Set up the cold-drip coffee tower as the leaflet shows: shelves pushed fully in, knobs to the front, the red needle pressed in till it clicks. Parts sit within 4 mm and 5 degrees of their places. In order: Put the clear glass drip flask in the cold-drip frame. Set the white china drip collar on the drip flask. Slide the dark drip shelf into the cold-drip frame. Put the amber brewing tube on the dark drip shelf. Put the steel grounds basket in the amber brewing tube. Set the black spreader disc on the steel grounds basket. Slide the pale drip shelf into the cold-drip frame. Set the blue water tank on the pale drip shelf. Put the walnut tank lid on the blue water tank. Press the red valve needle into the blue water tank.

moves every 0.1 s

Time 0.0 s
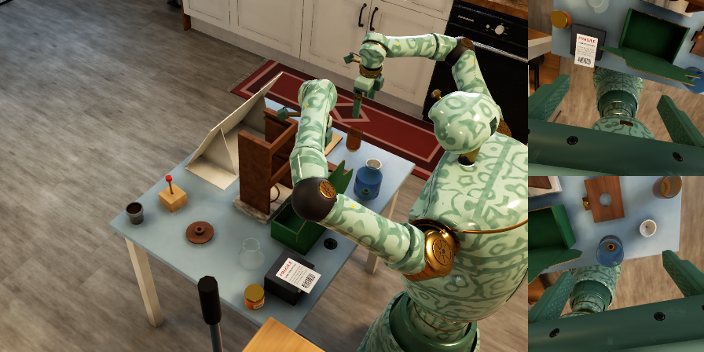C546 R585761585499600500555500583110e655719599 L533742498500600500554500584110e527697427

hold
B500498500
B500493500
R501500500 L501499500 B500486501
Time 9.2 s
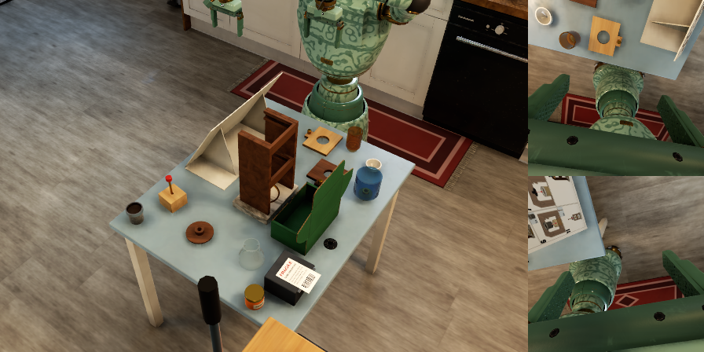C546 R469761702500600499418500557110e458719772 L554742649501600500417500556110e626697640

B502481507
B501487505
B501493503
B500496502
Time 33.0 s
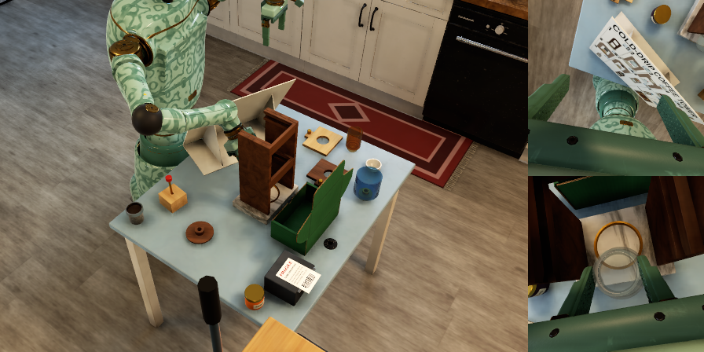C546 R496816570544584468442500418052e418744547 L514742657500600500454500411110e513697728

hold
R499498500
hold
R499499500
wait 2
R500499500
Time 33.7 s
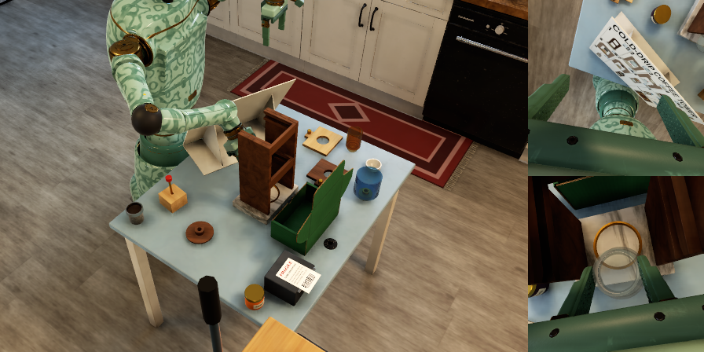C546 R496816570544584468442500419052e418744547 L514742657500600500454500411110e513697728

R502500498500501499500
R504500497
R504501497500501500500
R504501497500501500500
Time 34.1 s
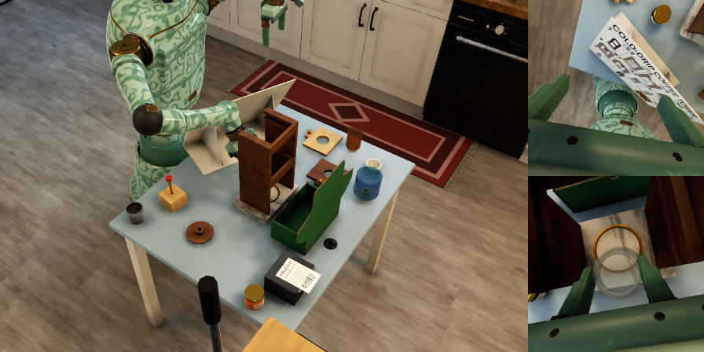C546 R498816568544584468441500419052e419744547 L514742657500600500454500411110e513697728

R504500497
R504500498
R504500497
R504500497
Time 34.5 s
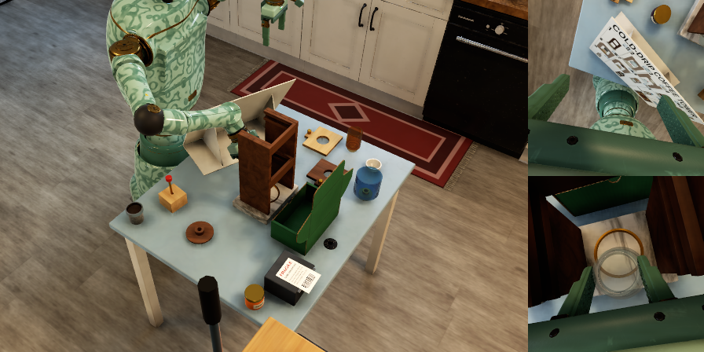C546 R500817567544584468441500420052e419744547 L514742657500600500454500411110e513697728

R504500497
R504501497
R504501497
R504500498
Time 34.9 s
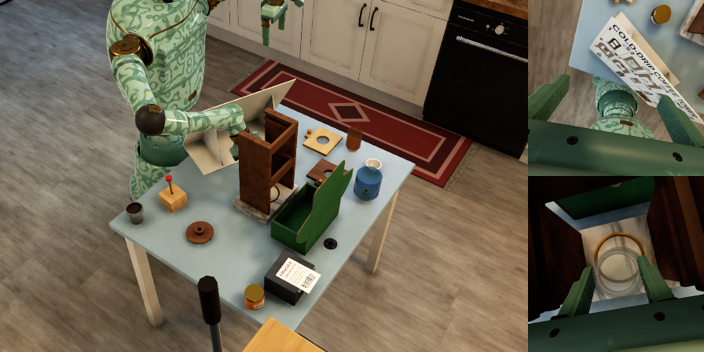C546 R502817565544584468441500420052e420745548 L514742657500600500454500411110e513697728

R504500498
R504500497
R504500497
R504500497
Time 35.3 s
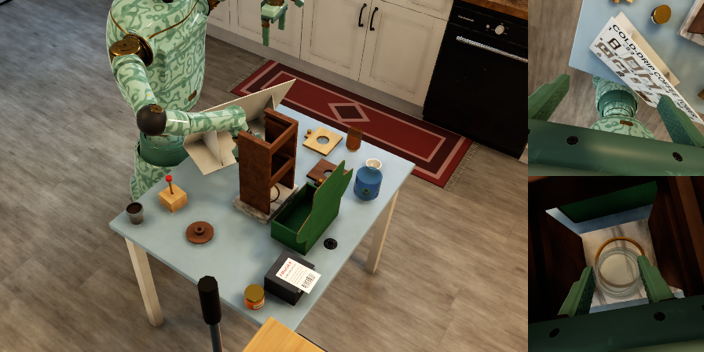C546 R504818564544584468441500420052e421745548 L514742657500600500454500411110e513697728

R504500497
R503501497
R503501497
R504500497
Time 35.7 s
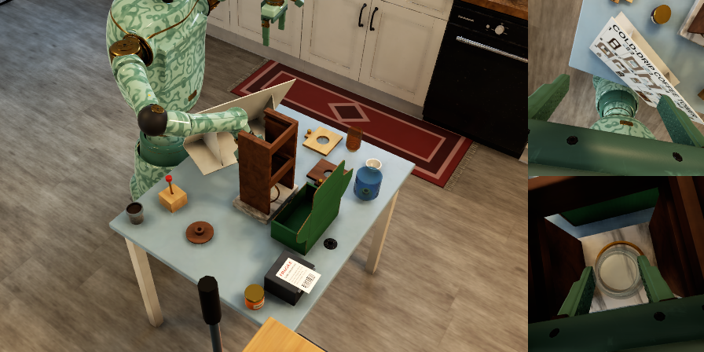C546 R505818563544584468441500420052e422746548 L514742657500600500454500411110e513697728

R504500498
R504500498
R504500497
R504501497
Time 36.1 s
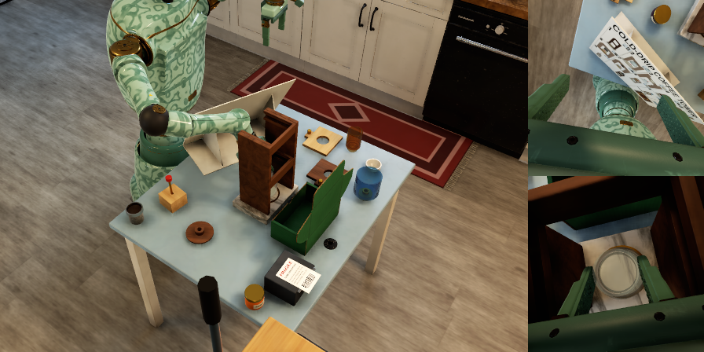C546 R507819561544584468441500420052e423746549 L514742657500600500454500411110e513697728

R502502498
R501503499
R500504500
R500505500
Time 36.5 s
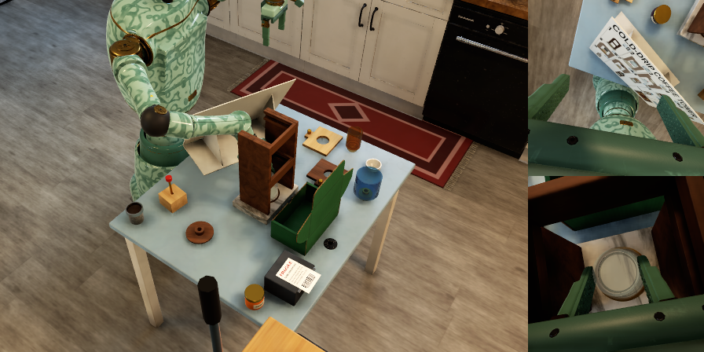C546 R508821561544584468441500420052e424747549 L514742657500600500454500411110e513697728

R500505500
R499503500
R499501500
hold
hold
